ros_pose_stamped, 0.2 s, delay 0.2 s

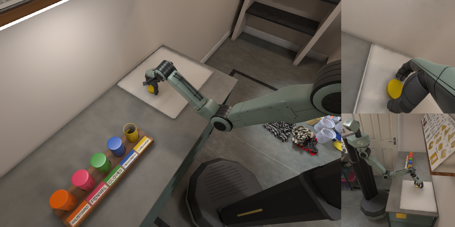R 627 372 28, 0 0 -100, 99 12 0, 71, tips 20 11 149, 31 101 150, 8 101 150, -13 49 80. Base. Camera -76 526 822, 52 -20 -83, -31 -95 4
pose: {position: {x: 0.6268, y: 0.3716, z: 0.0275}, orientation: {x: 0.665, y: 0.747, z: 0.000, w: 0.001}}
gripper: {position: 0.0710}
thumb: {thumb_x: 0.0198, thumb_y: 0.0111, thumb_z: 0.1485}
index: {index_x: 0.0307, index_y: 0.1012, index_z: 0.1501}
middle: {middle_x: 0.0084, middle_y: 0.1011, middle_z: 0.1500}
ring: {ring_x: -0.0135, ring_y: 0.0486, ring_z: 0.0797}
base: {forward: 0.0000, left: 0.0000, turn_left: 0.000}

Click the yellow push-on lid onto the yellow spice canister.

pose: {position: {x: 0.6265, y: 0.3717, z: 0.0245}, orientation: {x: 0.665, y: 0.747, z: 0.001, w: 0.001}}
gripper: {position: 0.0681}
thumb: {thumb_x: 0.0198, thumb_y: 0.0141, thumb_z: 0.1485}
index: {index_x: 0.0307, index_y: 0.1002, index_z: 0.1501}
middle: {middle_x: 0.0084, middle_y: 0.0991, middle_z: 0.1500}
ring: {ring_x: -0.0135, ring_y: 0.0486, ring_z: 0.0798}
base: {forward: 0.0000, left: -0.0001, turn_left: 0.000}
